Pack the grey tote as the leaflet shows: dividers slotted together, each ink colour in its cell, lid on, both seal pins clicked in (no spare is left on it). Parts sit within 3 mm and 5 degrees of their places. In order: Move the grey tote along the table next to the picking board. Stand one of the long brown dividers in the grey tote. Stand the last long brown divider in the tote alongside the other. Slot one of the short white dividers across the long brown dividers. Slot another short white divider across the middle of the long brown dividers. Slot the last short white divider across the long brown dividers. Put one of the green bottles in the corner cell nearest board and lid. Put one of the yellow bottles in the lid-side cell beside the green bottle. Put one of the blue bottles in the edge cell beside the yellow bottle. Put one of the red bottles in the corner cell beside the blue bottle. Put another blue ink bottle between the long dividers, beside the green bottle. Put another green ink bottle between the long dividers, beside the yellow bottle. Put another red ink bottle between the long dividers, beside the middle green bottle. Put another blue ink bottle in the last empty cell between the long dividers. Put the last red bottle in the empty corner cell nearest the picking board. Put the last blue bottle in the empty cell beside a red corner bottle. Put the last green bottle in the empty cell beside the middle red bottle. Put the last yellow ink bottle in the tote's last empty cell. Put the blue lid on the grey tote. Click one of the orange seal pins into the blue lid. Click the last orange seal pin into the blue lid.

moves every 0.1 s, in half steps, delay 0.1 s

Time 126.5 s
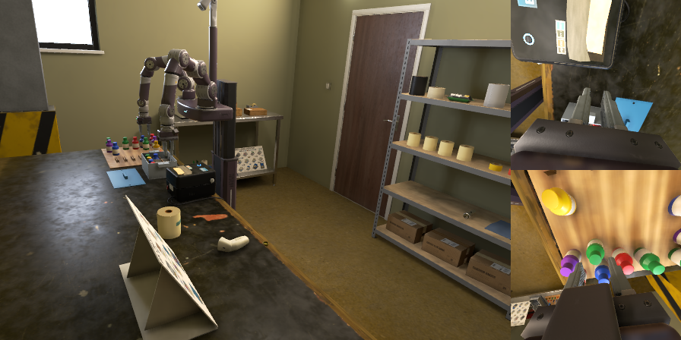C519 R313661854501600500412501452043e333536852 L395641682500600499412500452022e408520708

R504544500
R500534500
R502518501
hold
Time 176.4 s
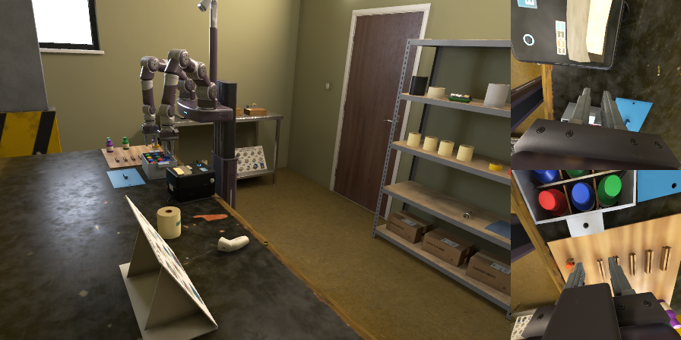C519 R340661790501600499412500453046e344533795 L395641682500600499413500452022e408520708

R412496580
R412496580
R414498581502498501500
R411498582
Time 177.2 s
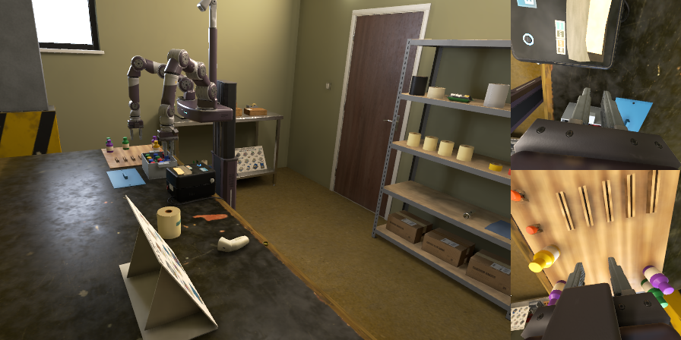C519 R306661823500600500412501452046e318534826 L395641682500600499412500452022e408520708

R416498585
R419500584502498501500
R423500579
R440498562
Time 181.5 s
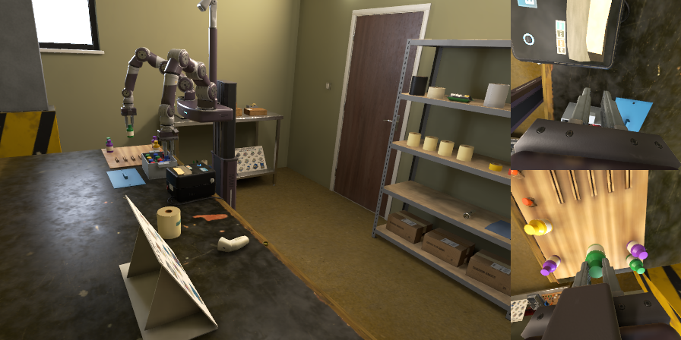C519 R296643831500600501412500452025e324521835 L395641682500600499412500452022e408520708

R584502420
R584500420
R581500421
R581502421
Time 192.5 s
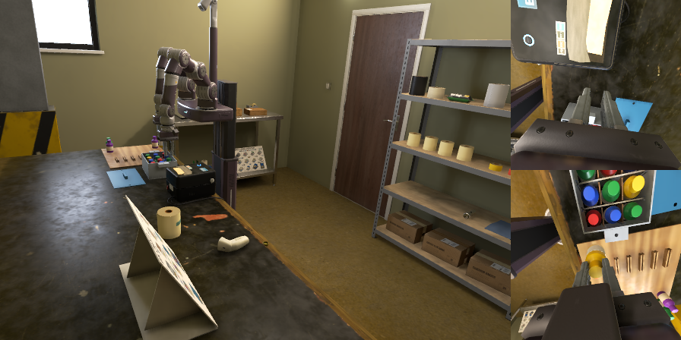C519 R361644784500600501412500452025e370519803 L395641682500600499412500452022e407520707

R520498463498502499500
R524500458
R530500450
R532500440
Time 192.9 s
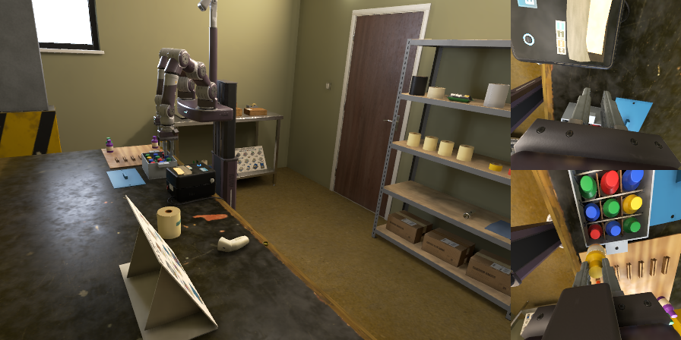C519 R365644776500600501412501453025e373521799 L395641682500600499412500452022e407520707

R536500428
R542500414
R549498406
R550498402498502499500
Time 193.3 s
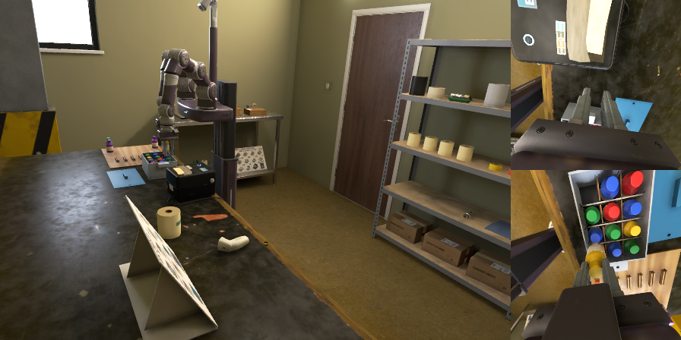C519 R373644761500600501412500453025e379524792 L395641682500600499412500452022e407520707

R549500404
R546500411
R538498429
R524494454
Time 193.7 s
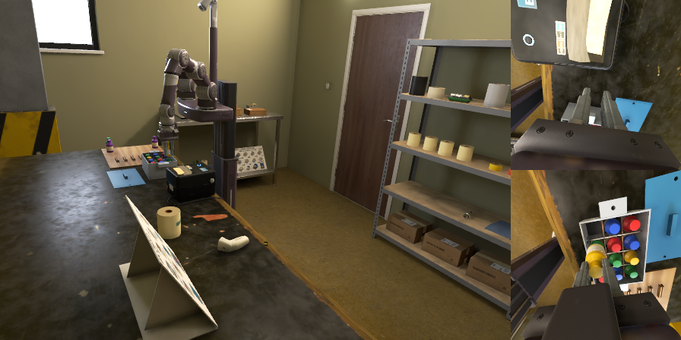C519 R382645740500600501411501454025e385532783 L395641682500600499412500452022e407520707

R514494475
R507496490
R504500497
hold
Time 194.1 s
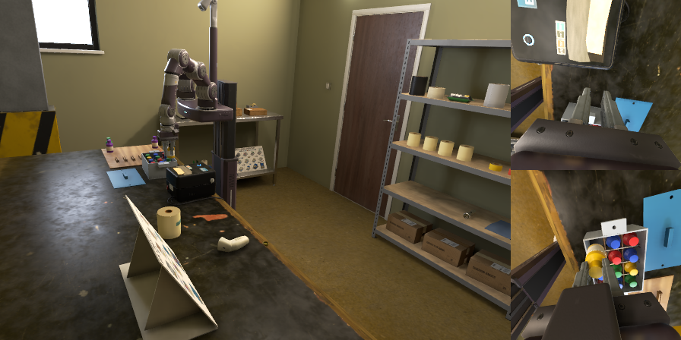C519 R386645733500600500411500454025e387535780 L395641682500600499412500452022e407520707

R501500503
hold
hold
hold
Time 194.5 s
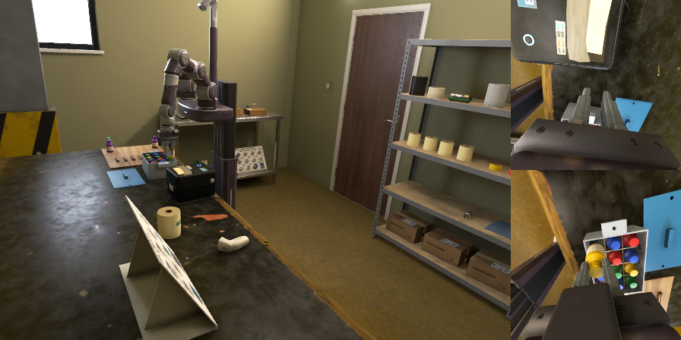C519 R386645733500600500411500454025e387535780 L395641682500600499412500452022e407520707

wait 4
R499512502498502499500
R497528501
R498546504
R499558502
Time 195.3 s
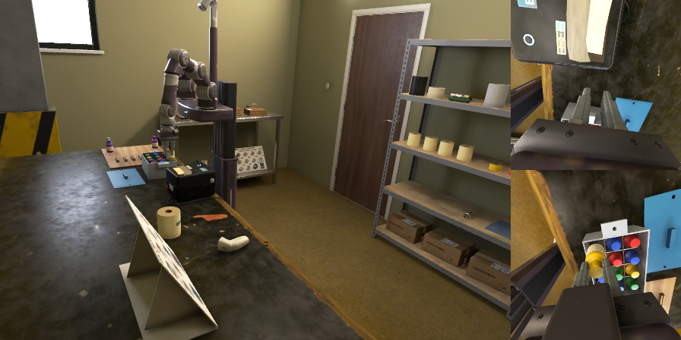C519 R386648733501600500411501455025e387537779 L395641682500600499412500452022e407520707

R501566503
R501566503498500499500
R501560503
R501550503
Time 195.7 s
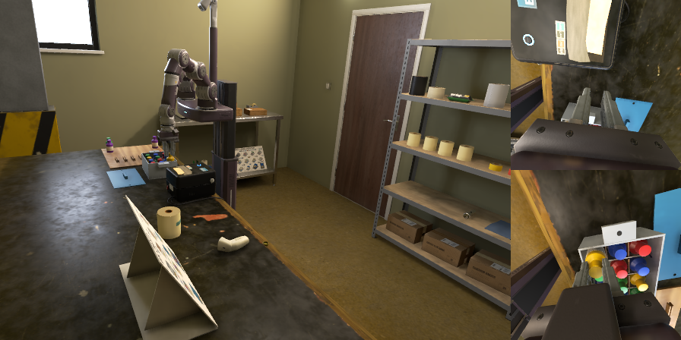C519 R386661733501600500411501455025e387548776 L395641682500600499412500452022e407520707

R500536504
R501526503
R501514503
R501504503500500500510
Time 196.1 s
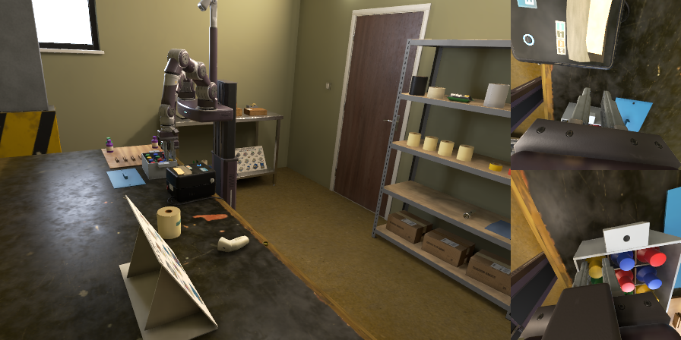C519 R385670733501600500411501455025e387556774 L395641682500600499412500452022e407520707

R501500503500500500503
R501494503
R501470503
R497446507
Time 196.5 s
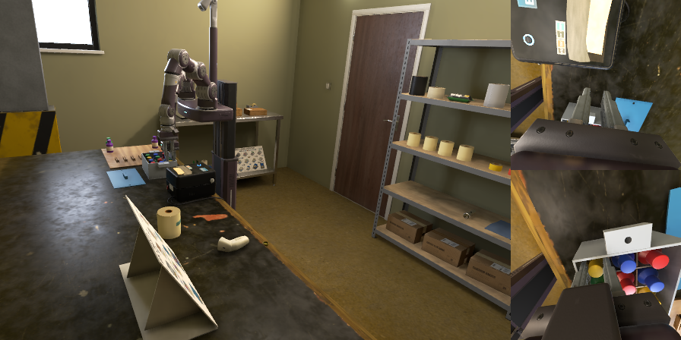C519 R386671733501600500411501455028e387556774 L395641682500600499412500452022e407520707

R487442532
R476456561 L496498505500500500518
R467476584 L473504516
R462492595502498501506 L446512526
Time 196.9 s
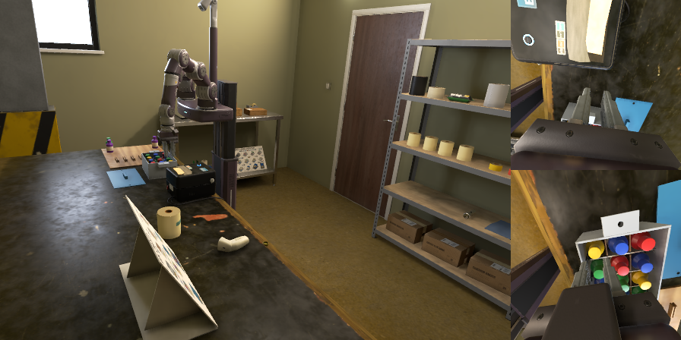C519 R383661739501600499411501455028e385545778 L395641682500600499412500452034e407520707

R460500600 L423518532
R460502600 L410520537
R462502601502498501500 L406522540
R461502601 L406522540
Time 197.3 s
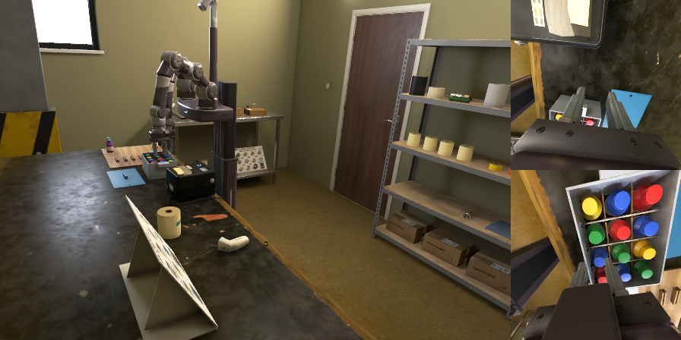C519 R375660758501600499411501454034e379537785 L380645688501600499412500452040e396524711

R461502601 L406522540
R461502601 L406520540
R461502601502498501500 L405522542
R461504601 L404522541
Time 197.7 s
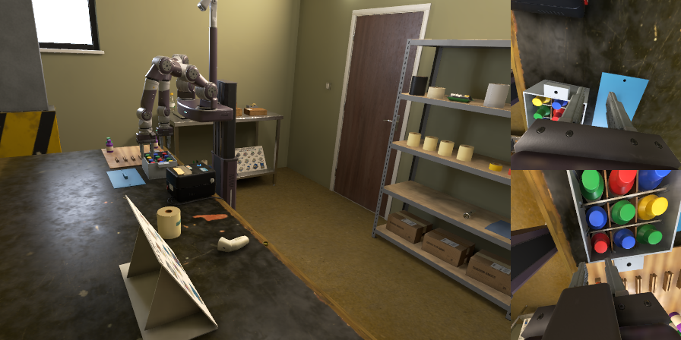C519 R367660778501600499412501453034e371534793 L361650696501600499412500452040e383530717

R461504601 L404522541
R465502598 L406522540
R473500580 L406522540
R483500556 L410520537
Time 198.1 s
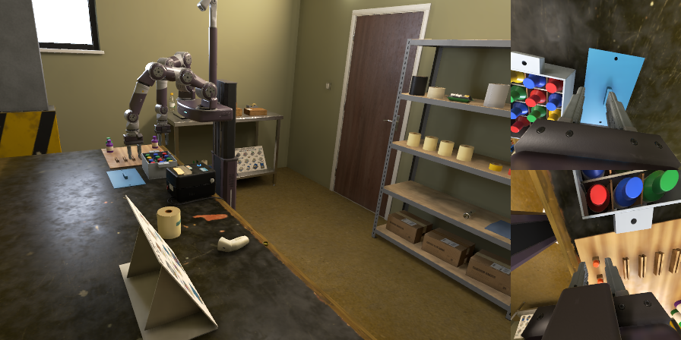C519 R359661798502600499412501452034e366535810 L341655704501600499413500452040e372539724

R491502529 L429514529
R497504512 L451510519
L476504509
R504500502 L494502504
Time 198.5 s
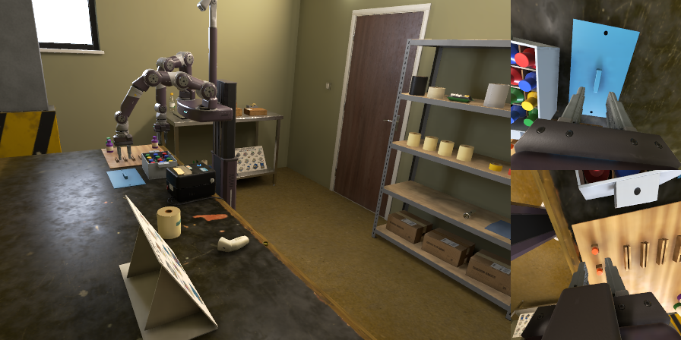C519 R356661805501600500412501452034e364535815 L325658710501600499413500452040e366548730

L502500501499498502500
hold
hold
hold
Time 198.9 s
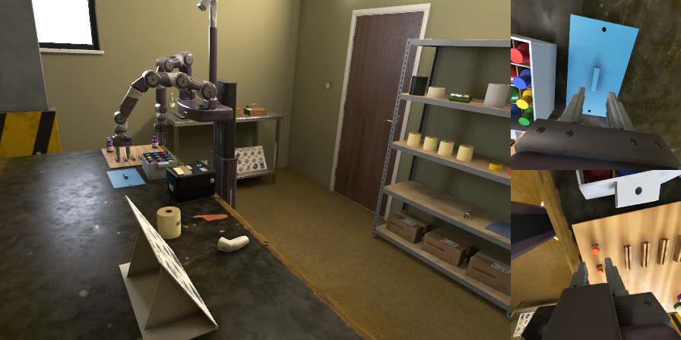C519 R357661805501600500412501452034e364535814 L324659711500600499413499451040e365549731

hold
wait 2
R503500499 L504498500
hold
L502498501
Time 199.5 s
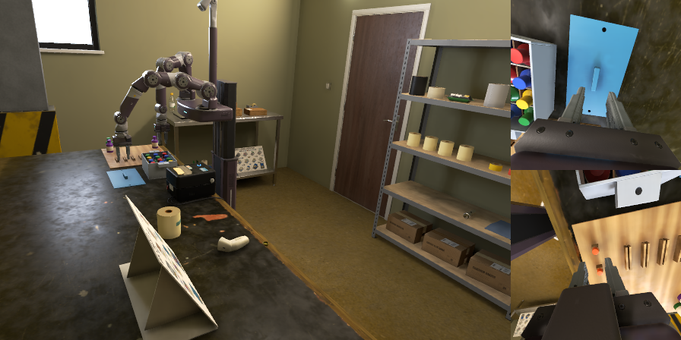C519 R357661805501600500412501452034e364535814 L325659710500600499413499451040e365549730

hold
hold
L503524504502500501494
L504554506
R502498501 L505576504
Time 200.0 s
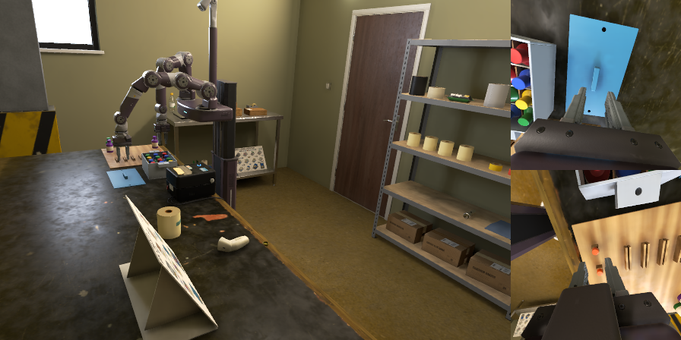C519 R357661805501600500412501452034e364535814 L324660711499600500413499451034e365550730

L503582504499498502500
L502578501
L501568503
L502552501
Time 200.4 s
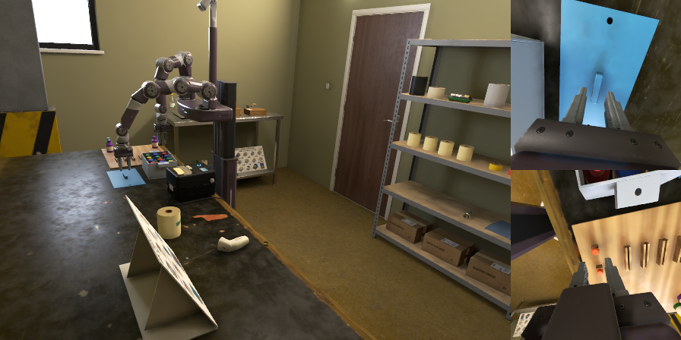C519 R357661804501600500412501452034e364535814 L325677711499600500413500450034e364565730

L502536501
L502518501
hold
hold
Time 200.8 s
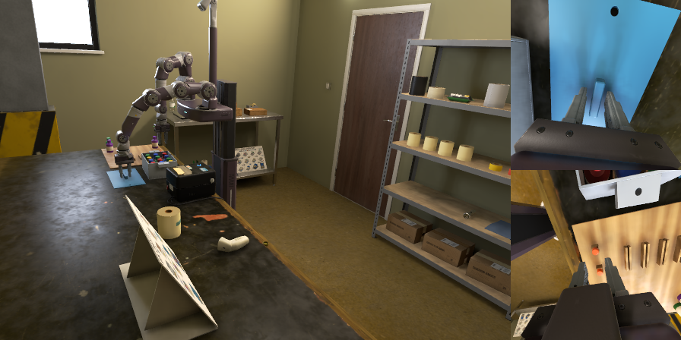C519 R357661805501600500412501452034e364535814 L325686711499600500413499450034e364574730

L501496503500500500466
hold
L502498501
hold
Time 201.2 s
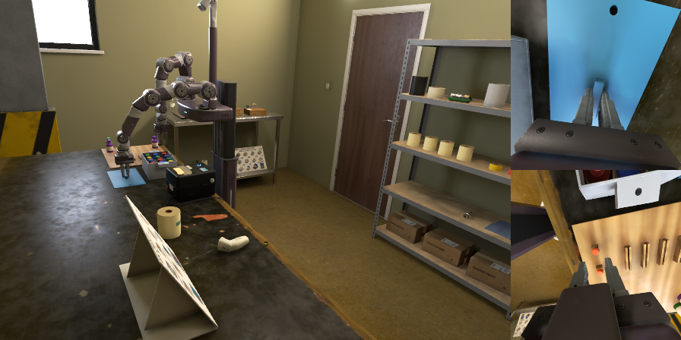C519 R357661805501600500412501452034e364535814 L325686711499600500413499450015e364574730

L502494501
L502472501
L500444500
L502412501
L501392503
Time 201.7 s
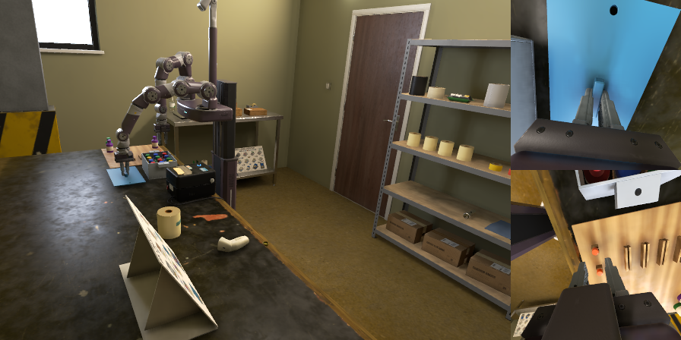C519 R357661804501600500412501452034e364535814 L324681711499600500413499450015e364568730

L501382503
L507386508
L528412531501502498500
L549442556500506500500
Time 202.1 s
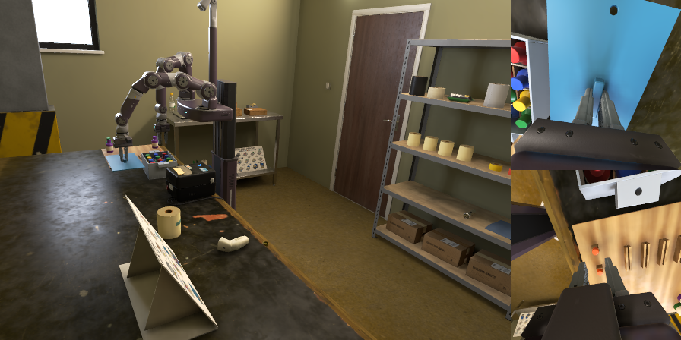C519 R357661805501600500412501452034e364535814 L325658711498600500413498450015e366547731

L565476574501506498500
L566494575501506498500
L553500558
L533498538501504498500
